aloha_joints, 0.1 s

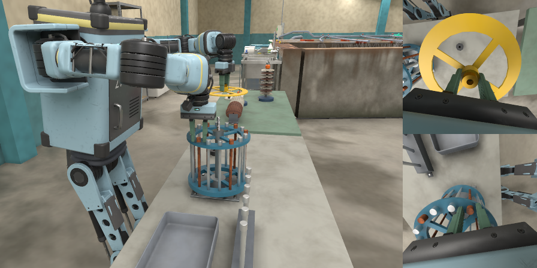R joints 98 27 -103 113 86 -78 -6, 366 -81 234, 0 0 -100, -100 -2 0, 28. L joints 94 68 -81 112 91 -96 25, 393 361 325, -1 0 -100, 33 95 0, 37. Torso joints 517. Base. Camera 560 -950 571, -20 92 -34, 98 20 -1
[1.635, 1.192, -1.416, 1.959, 1.591, -1.679, 0.435, 0.33, 1.717, 0.475, -1.796, 1.965, 1.504, -1.364, -0.099, 0.26, 0.517, 0.000, 0.000, 0.000]

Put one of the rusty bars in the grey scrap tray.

[1.637, 1.192, -1.415, 1.959, 1.593, -1.682, 0.436, 0.25, 1.716, 0.475, -1.797, 1.964, 1.504, -1.364, -0.100, 0.00, 0.517, 0.000, 0.000, 0.000]
